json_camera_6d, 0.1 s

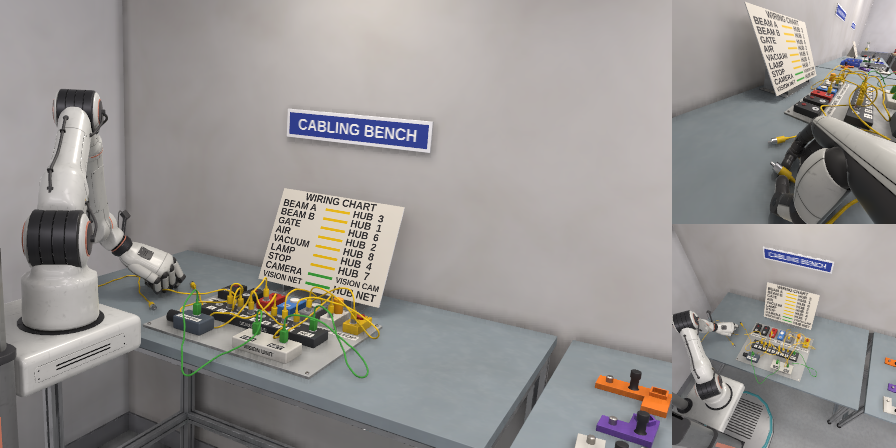R -521 194 2012, 6 73 68, 98 10 -19, 2, tips 24 48 155, 26 81 157, 9 62 91, -14 59 81, -31 59 74. Base. Camera 671, 6 -97 -22
{"arm": {"position": [-0.521, 0.194, 2.012], "rotation": [0.206, -0.677, 0.706, 0.977, 0.101, -0.188], "gripper": 0.002, "thumb": [0.024, 0.048, 0.155], "index": [0.026, 0.081, 0.157], "middle": [0.009, 0.062, 0.091], "ring": [-0.014, 0.059, 0.081], "little": [-0.031, 0.059, 0.074]}, "base": [0.000, 0.000, 0.000]}

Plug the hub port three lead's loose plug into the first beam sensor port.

{"arm": {"position": [-0.520, 0.181, 2.011], "rotation": [0.191, -0.678, 0.710, 0.980, 0.097, -0.171], "gripper": 0.000, "thumb": [0.026, 0.055, 0.152], "index": [0.027, 0.075, 0.154], "middle": [0.009, 0.064, 0.089], "ring": [-0.015, 0.061, 0.079], "little": [-0.031, 0.059, 0.073]}, "base": [0.000, 0.000, 0.000]}
